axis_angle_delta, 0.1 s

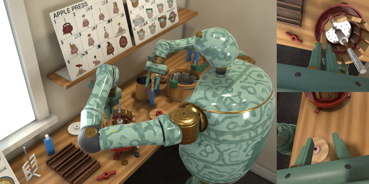R 442 -86 184, -17 64 -75, 96 27 1, 41. L 418 247 225, 1 1 -100, 0 -100 -1, 9. Base. Camera -287 916 1057, 51 -63 -59, -77 -63 1

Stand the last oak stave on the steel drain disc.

right position: 0.0 0.0 0.0
left position: 0.0 0.1 -1.4; rotation: -0.67 0.73 0.11 0.1; gripper: 0.0
base: 0.0 0.0 0.0
